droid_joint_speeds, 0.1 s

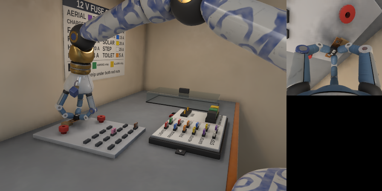R joints -1 57 10 53 -10 62 -7, 712 63 32, 15 1 -99, 95 29 14, 21, tips 0 -19 132, 16 9 131, -15 9 132. Torso joints 504. Base. Camera 145 435 254, 61 -76 -21, -77 -63 5

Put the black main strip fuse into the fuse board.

[0.43, -0.51, 0.03, 0.80, 0.08, -0.21, -0.26, 0.96, 0.000, 0.000, 0.000, 0.000, 0.000, 0.000, 0.000, 0.000, 0.000, 0.000, 0.000, 0.000, 0.00]
